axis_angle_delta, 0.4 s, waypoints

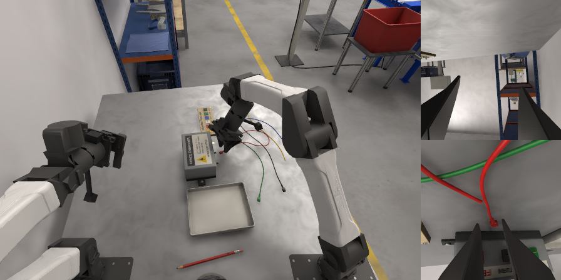R 442 -52 17, -31 48 -82, -84 -54 0, 28. L 359 301 113, 88 -6 -47, 20 95 24, 75. Camera -49 0 629, 65 0 -76, -1 -100 -1

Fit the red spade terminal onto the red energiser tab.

right position: -0.5 0.4 -0.1; rotation: -0.11 0.06 0.99 1.8
left position: 0.0 0.0 0.0
